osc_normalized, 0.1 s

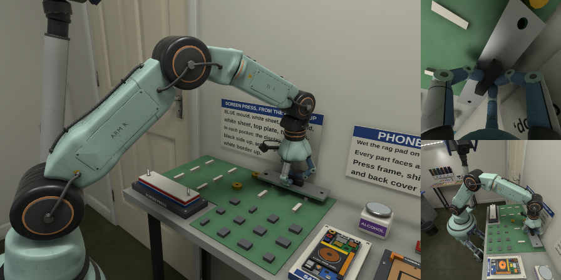R 595 123 27, 12 8 -99, 83 53 14, 15, tips 0 -20 132, 9 9 128, -9 9 128. Base. Camera 147 -530 422, 25 91 -33, 96 -27 0

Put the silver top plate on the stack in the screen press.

[-0.118, 0.025, 0.081, -0.007, 0.005, 0.000, 1.00, 0.000, 0.000, 0.000, 0.000, 0.000, 0.000, 0.000, 0.000, 0.000, 0.000, 0.000, 0.000]
